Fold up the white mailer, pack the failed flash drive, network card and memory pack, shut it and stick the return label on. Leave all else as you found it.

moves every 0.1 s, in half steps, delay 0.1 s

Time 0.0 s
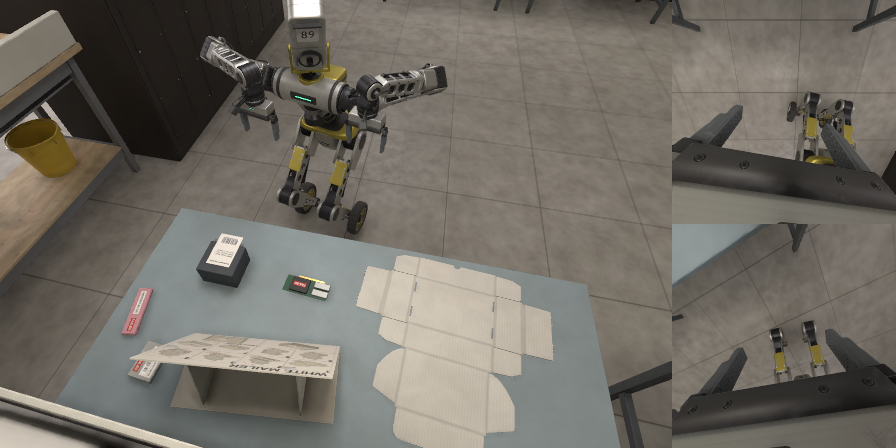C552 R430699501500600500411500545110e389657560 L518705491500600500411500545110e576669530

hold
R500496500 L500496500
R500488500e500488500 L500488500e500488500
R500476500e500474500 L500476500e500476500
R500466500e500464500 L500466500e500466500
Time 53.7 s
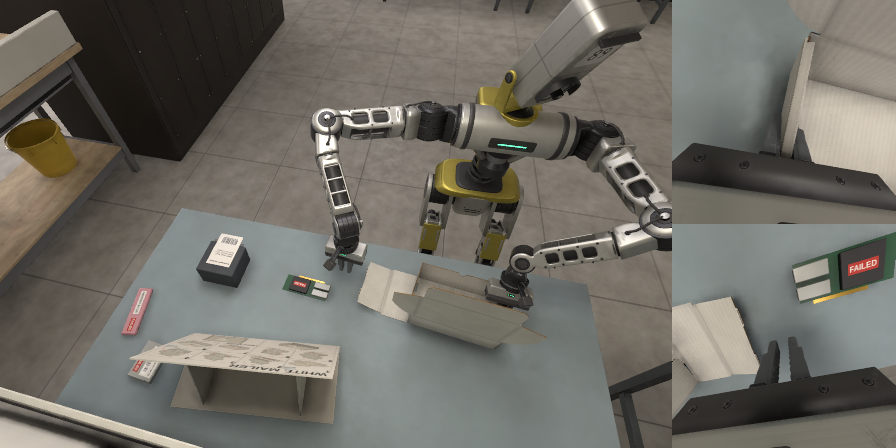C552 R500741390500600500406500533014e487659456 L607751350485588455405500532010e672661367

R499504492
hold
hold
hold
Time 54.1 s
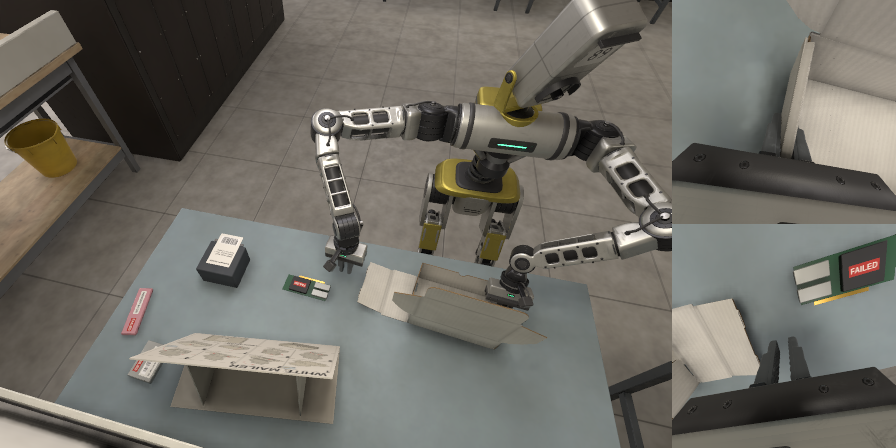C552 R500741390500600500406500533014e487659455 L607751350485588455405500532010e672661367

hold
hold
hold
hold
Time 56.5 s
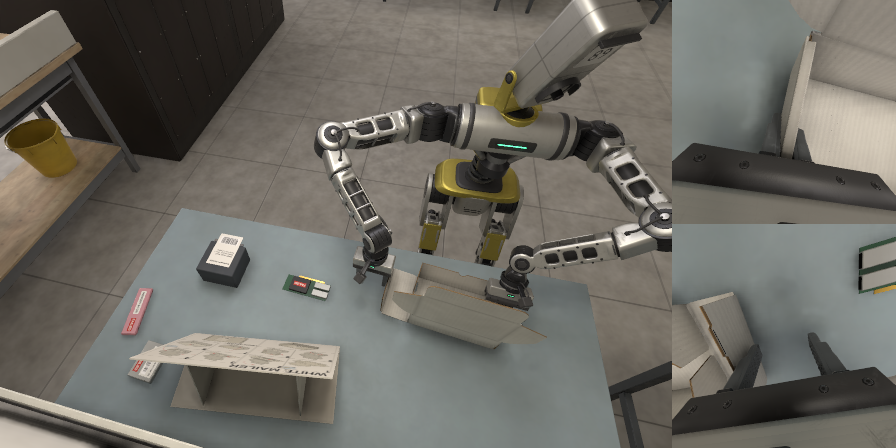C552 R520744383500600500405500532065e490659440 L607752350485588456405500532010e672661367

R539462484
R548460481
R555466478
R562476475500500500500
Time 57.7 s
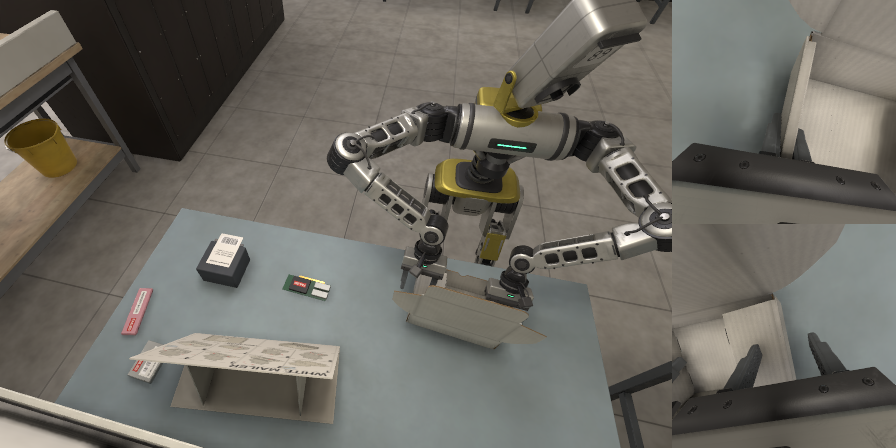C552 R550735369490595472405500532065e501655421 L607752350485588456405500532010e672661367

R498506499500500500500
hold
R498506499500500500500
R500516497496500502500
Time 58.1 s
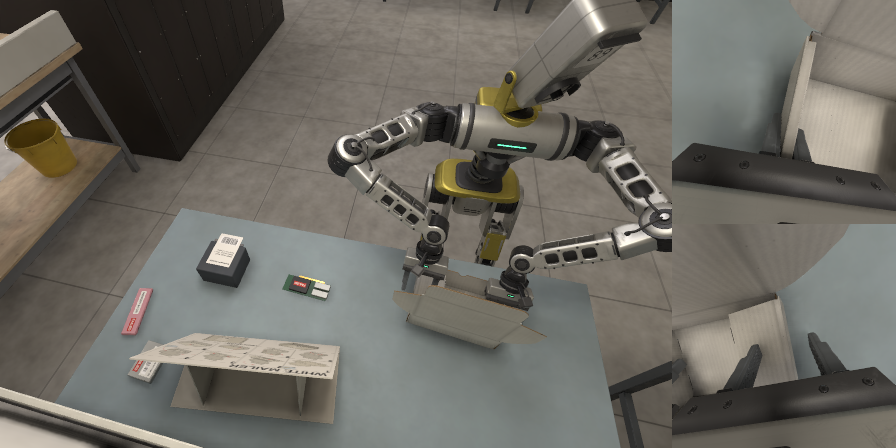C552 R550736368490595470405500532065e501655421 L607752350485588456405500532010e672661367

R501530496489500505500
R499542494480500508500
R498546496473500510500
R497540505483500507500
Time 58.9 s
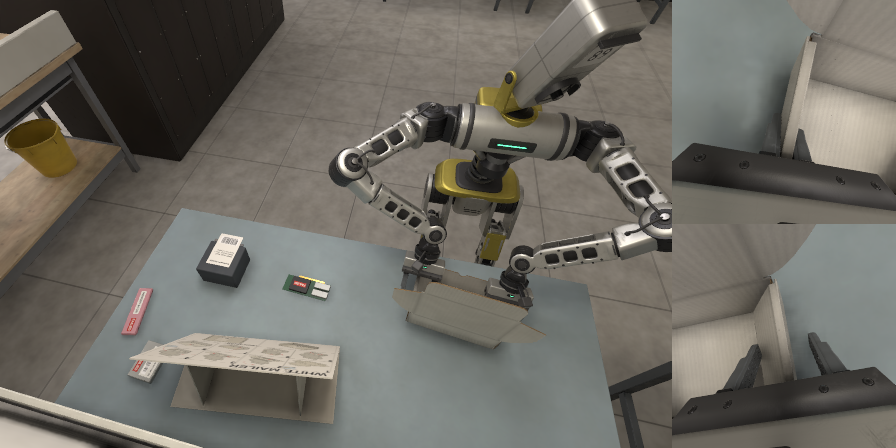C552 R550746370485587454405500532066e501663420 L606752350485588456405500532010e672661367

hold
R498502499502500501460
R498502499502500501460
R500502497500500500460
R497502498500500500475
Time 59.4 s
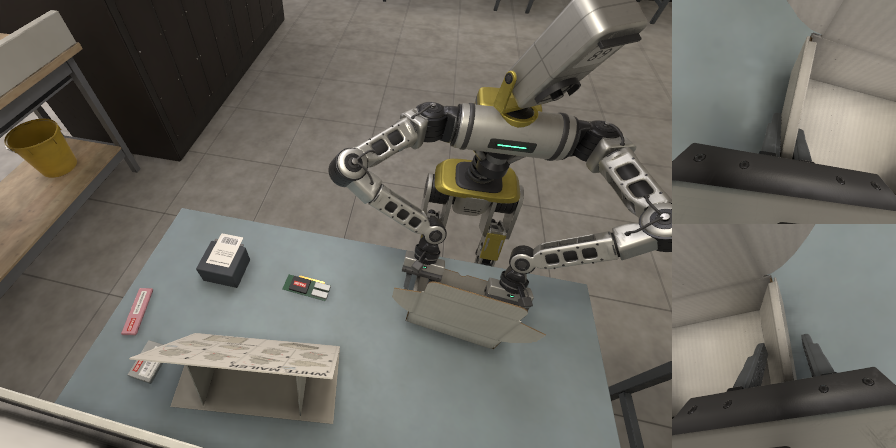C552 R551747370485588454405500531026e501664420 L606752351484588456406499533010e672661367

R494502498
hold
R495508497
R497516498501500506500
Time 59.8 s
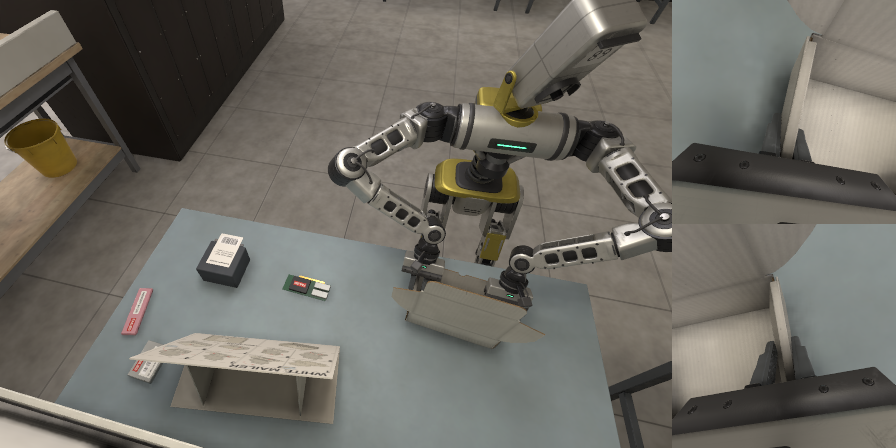C552 R551747370486588454405502532021e501664421 L606752351484588456406499533010e672661367

R497526498
R495534497
R494544498
R494554498
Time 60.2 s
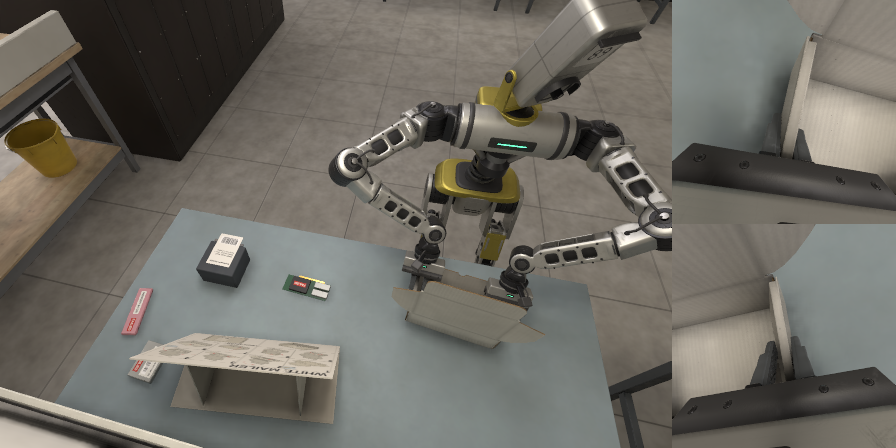C552 R551747370485587453405502533020e501664420 L606752351484588456406499533010e672661367

R494564498 L504526498
R496570499 L504532498
R494566501 L504536498
hold
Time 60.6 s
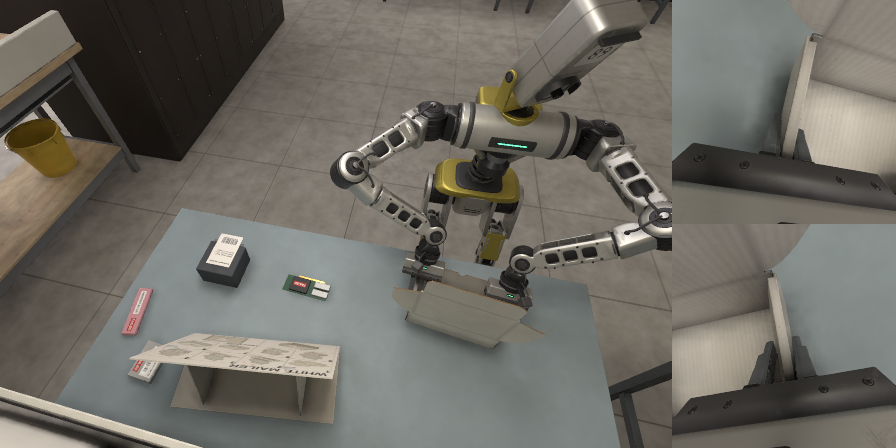C552 R551749369484585451406501533024e502667420 L606752351484588456406499533010e672661367

hold
R497506493501500498500 L497506493501500498500
hold
hold
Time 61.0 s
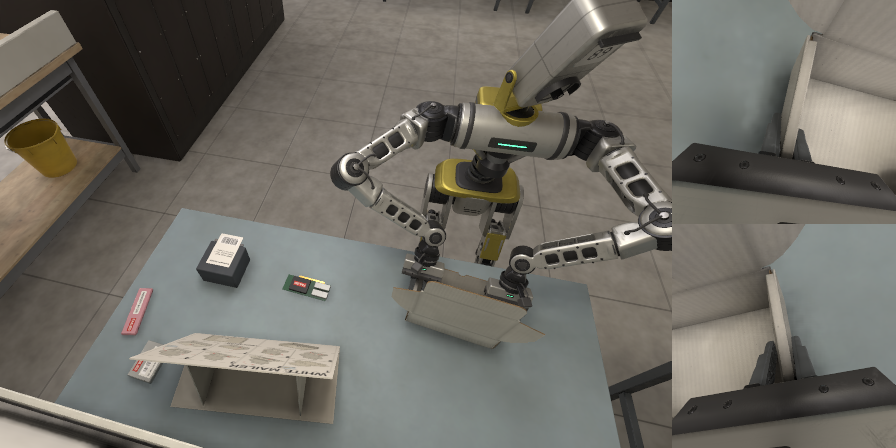C552 R550750369484585450406503534019e501667420 L606752350485590459406500533010e672660367

hold
hold
R506506499500498503500
R506506499
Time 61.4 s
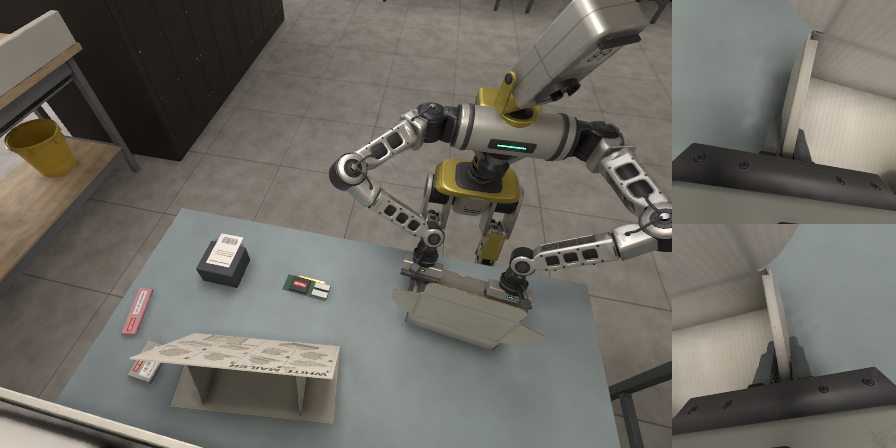C552 R550750369484586451406502534016e501667420 L606752350485590459406500533010e672660367

hold
hold
hold
hold
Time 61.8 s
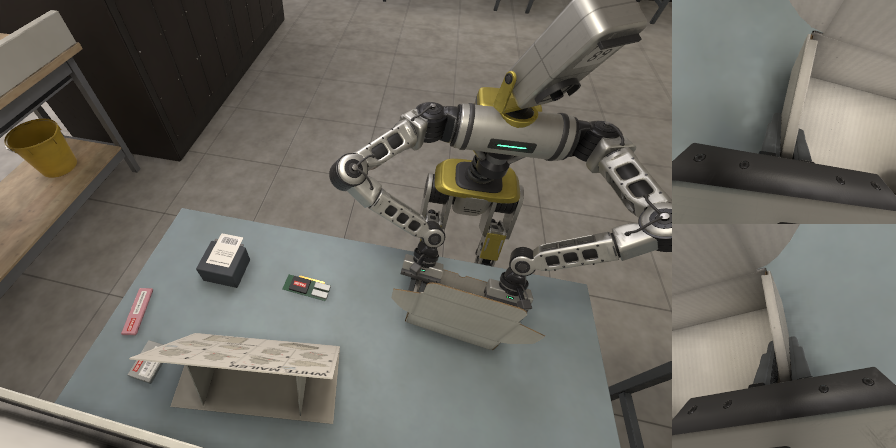C552 R550750369483586451406501534015e501667420 L606752350485590458406500533010e672660367

R507508505506496502500
R507508507509494501500
R509506509509494501500
hold
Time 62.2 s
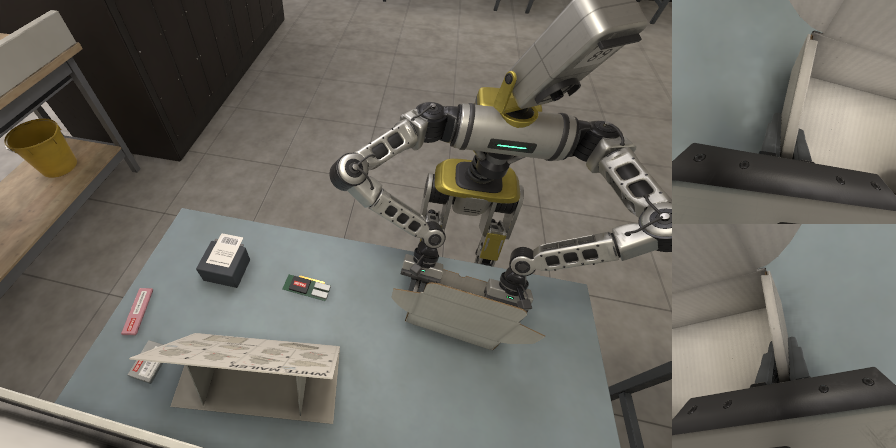C552 R550750369483587453406500534012e502667420 L606752350485590458406500533010e672660367

R509504504
R510504503503496500500 L497504498496498502500
R509504501503496500497
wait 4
R509512501 L500506500490498503500
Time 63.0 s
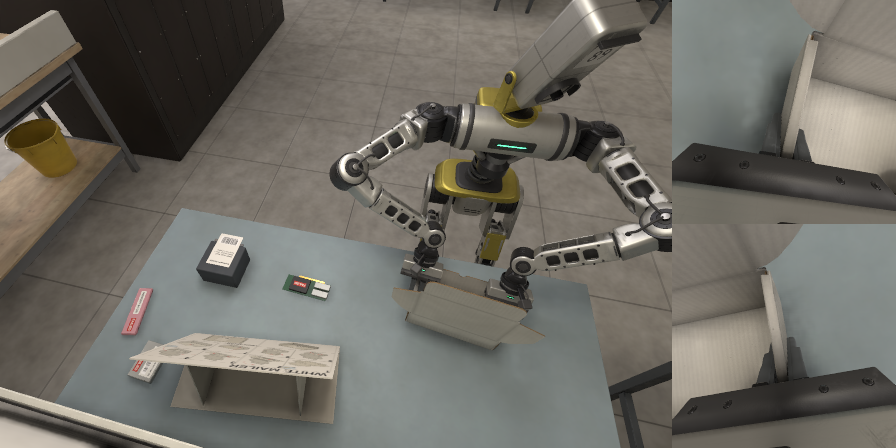C552 R550750370483587454406499533010e502666419 L606752350485590458406499533010e672660367

R509520501 L500508503487498505500
R508528503 L500516503489498505500
R508534503 L499526502
R508538503 L498532503
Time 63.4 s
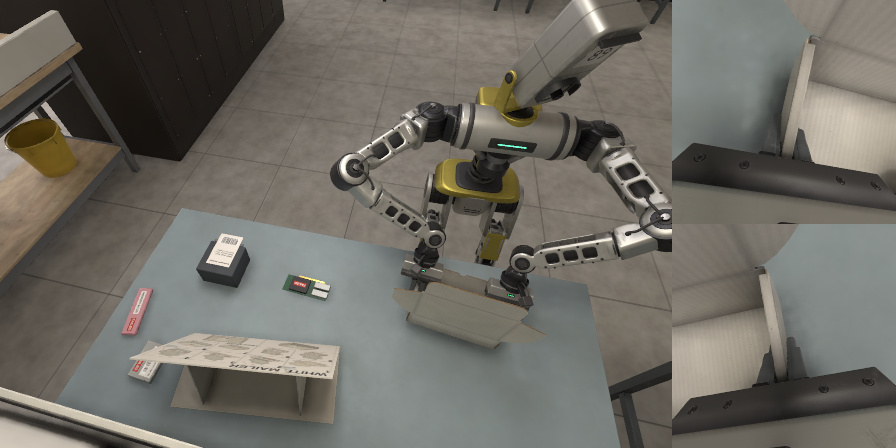C552 R550751370483587454406499533010e502667419 L606751350484588454405499532010e673661367

R506540502 L499536502
R506542502 L498538503
hold
hold
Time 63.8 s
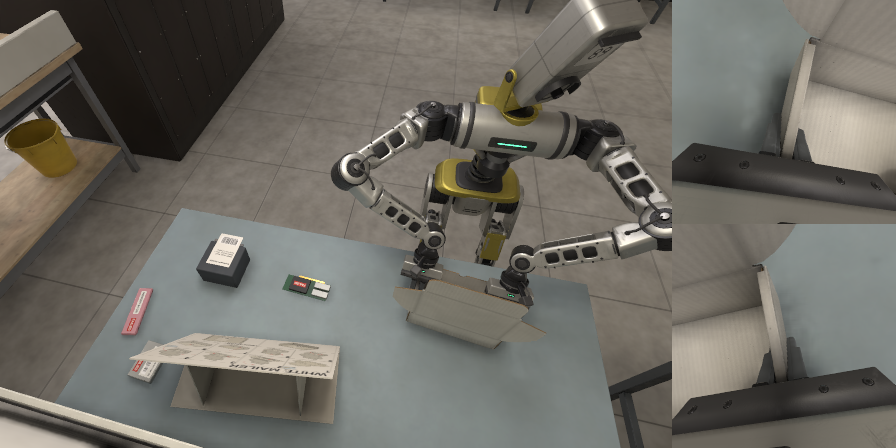C552 R550752370483588455406499533010e502667419 L606752350484587454405499532010e673661367

hold
R506540499 L499538502
hold
hold
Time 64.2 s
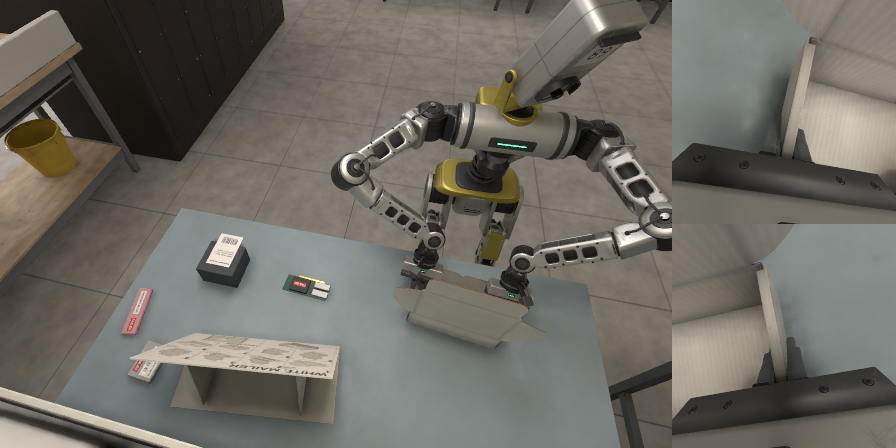C552 R550752370483588456406499533009e502667419 L606752350484587454405499532010e673661367

hold
hold
R506544499 L499546502
R506548499 L499550502
L499552502
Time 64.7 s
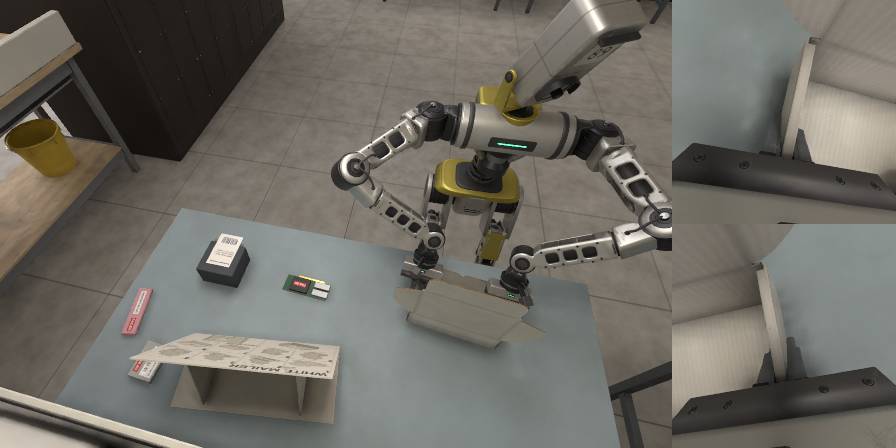C552 R550752370483588456406499533010e502667419 L606752350484587454405499532010e673661367

R497506493501500498500 L497506493501500498500
hold
hold
R501504498495498504500
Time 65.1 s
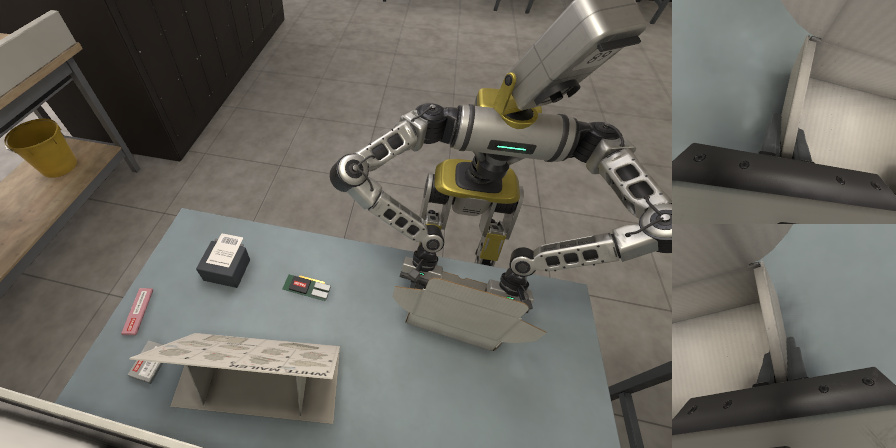C552 R550752369484590458406499534009e502667419 L606752349485589457405500533010e672661367

R501506498
R501506498496498502540 L500506497496500502516
R501506498497498500540
R501508498497498500540
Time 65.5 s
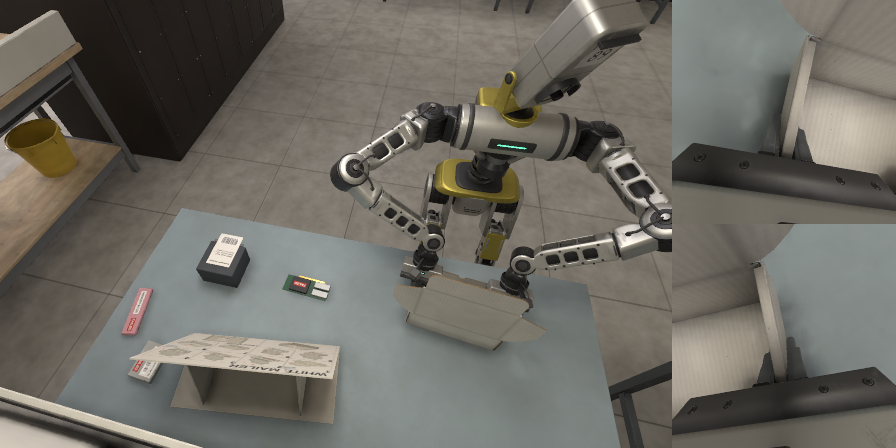C552 R550752369484589458406499533024e502667419 L606751349484588456406499533025e673661367

R500508500496500502540
hold
hold
R500508500
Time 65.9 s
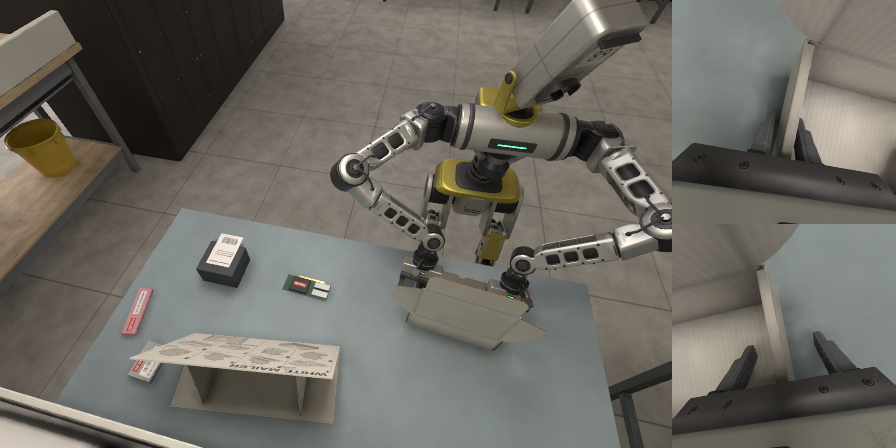C552 R550752369484589457406499533079e502667419 L606751349484588455406499533026e673661367

R500482500 L502484501
R502440501499500502500 L502446501
R501402498 L500410500
R499386502 L502394501500498500500
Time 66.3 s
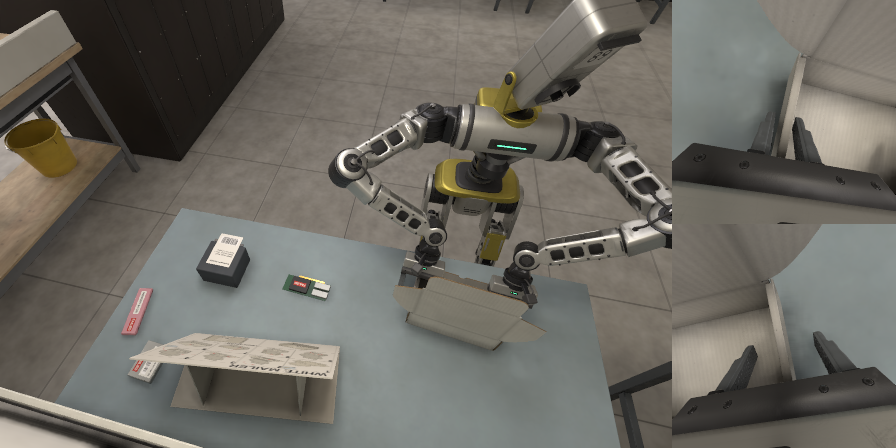C552 R550740369484589457406499533079e500660422 L606740349484588455405499533026e676653368

R484406516502516497500 L511404508502486501500
R462446536509540491500e476470540 L528428520504466501500
R447482550514556488500e478486541 L541454529507450500500
R440504556515562486500 L547476531509440501500e501480506
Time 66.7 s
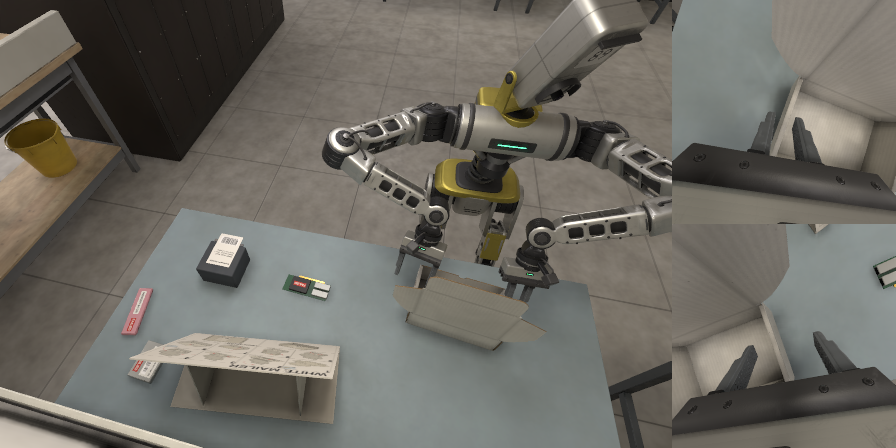C552 R543726376479592467417502556079e495653430 L612723353494589455401498510026e680642370

R434514554513564485500 L548488532509436501500
R425516550513566485500 L549490535509436501500
R410514536512562484500 L549490538509438501500
R396512519507556483500 L550490536508438503500
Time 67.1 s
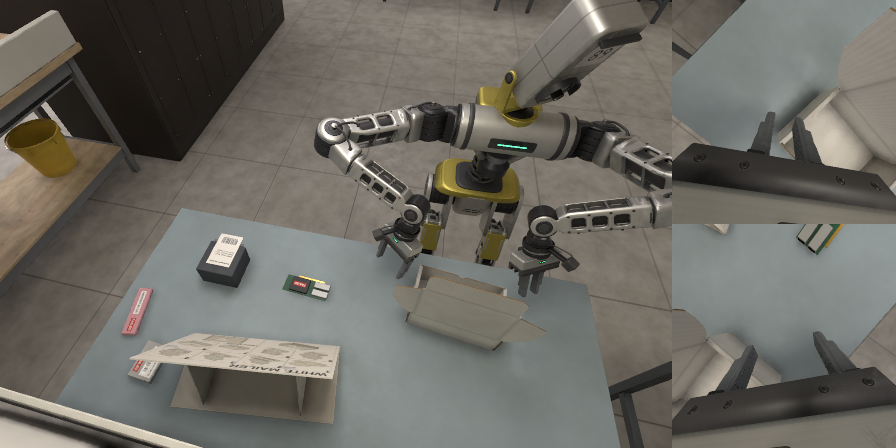C552 R529728386479597485449502586079e491655440 L621720360510592462405497467026e680641371

R386510505505550486500 L549490535507436505500
R383508495502544487500 L548488537507436505500e526490509
R383508488502540487500 L550488536507436505500
R383508488501540488500 L549490535505436506500
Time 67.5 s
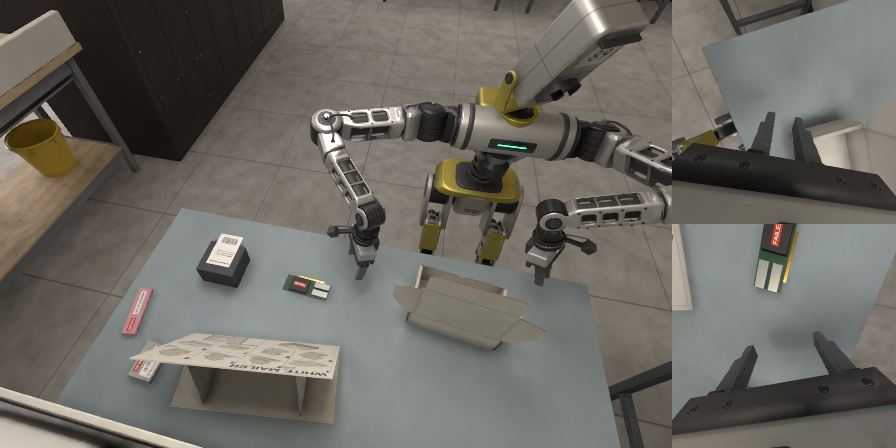C552 R503730387487599494485504599079e487659455 L632718368523594475432497427026e685640372

R384508486501540488500 L549490535504438508500
R383508488501540488500e503498490 L549488535504438508500
R392506489500536490500e503496475 L543490533505442506500
R408504488499530492500 L536492528504450505500
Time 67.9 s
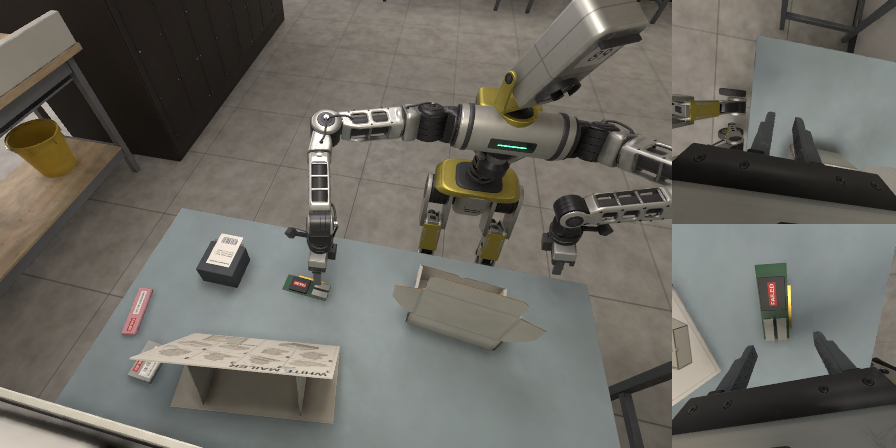C552 R475732384497600498519502598079e487659454 L644715377525596492479497402026e699640377

R440506491499520494500 L524494517503468502500
R475502497 L510498507502488501500
R494500498500502500500
hold
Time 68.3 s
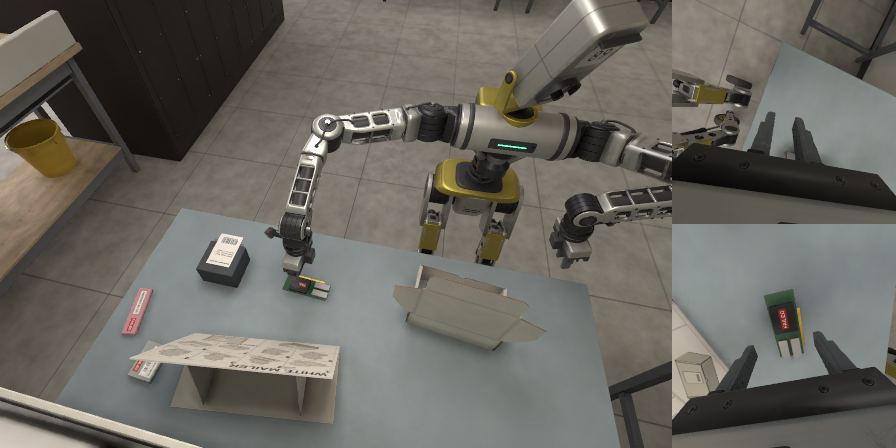C552 R467733383500600498528502596079e487660451 L648714379525597497493498400026e703640379

hold
hold
hold
R500500503
R499500504 L500498503
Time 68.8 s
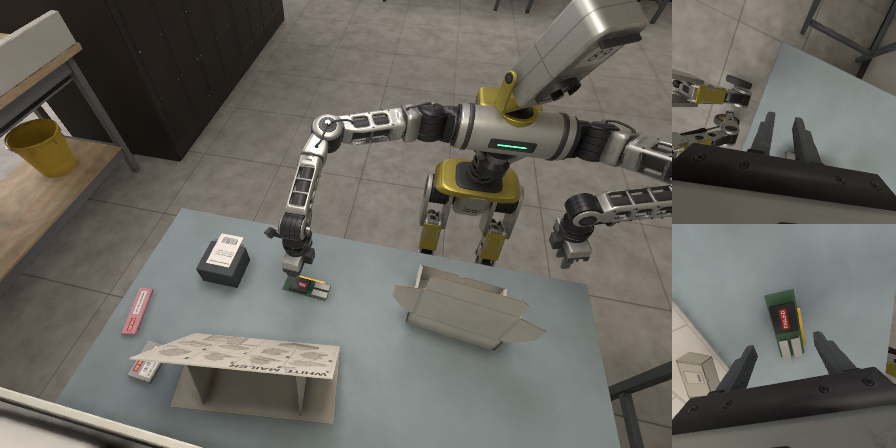C552 R467732383500600498528502596079e487660451 L647714379525597497493498400026e703640379

hold
hold
hold
R502534501502500501500
